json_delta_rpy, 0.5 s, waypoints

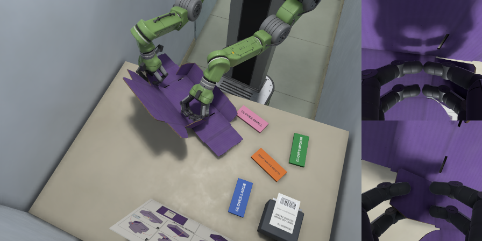R 550 -190 100, 11 6 -99, -3 100 6, 23, tips 19 -21 129, 18 18 129, -18 18 129, -18 -19 129. L 616 36 77, 68 -11 -72, 11 99 -5, 0, tips 18 9 130, 18 -7 131, -18 -9 130, -18 9 130. Base. Camera 1049 354 1080, -35 -30 -88, -54 84 -7

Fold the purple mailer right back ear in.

{"right": {"position": {"x": 9.2, "y": -0.6, "z": -5.0}, "rotation": {"roll": 0.4, "pitch": 0.6, "yaw": 1.9}, "grip": 0.13, "thumb": {"thumb_x": 0.0, "thumb_y": 4.8, "thumb_z": 0.8}, "index": {"index_x": 0.0, "index_y": -2.9, "index_z": 1.3}, "middle": {"middle_x": 0.0, "middle_y": -2.4, "middle_z": 1.3}, "ring": {"ring_x": 0.0, "ring_y": 3.3, "ring_z": 0.8}}, "left": {"position": {"x": -6.3, "y": -1.2, "z": 18.9}, "rotation": {"roll": 0.2, "pitch": 0.0, "yaw": -0.2}, "grip": 0.22, "thumb": {"thumb_x": 0.0, "thumb_y": 14.4, "thumb_z": 0.8}, "index": {"index_x": 0.0, "index_y": -16.6, "index_z": 0.2}, "middle": {"middle_x": 0.0, "middle_y": -15.2, "middle_z": 0.0}, "ring": {"ring_x": 0.0, "ring_y": 15.7, "ring_z": 0.1}}, "base": {"forward": 0.1, "left": 0.1, "turn_left": 0.0}}
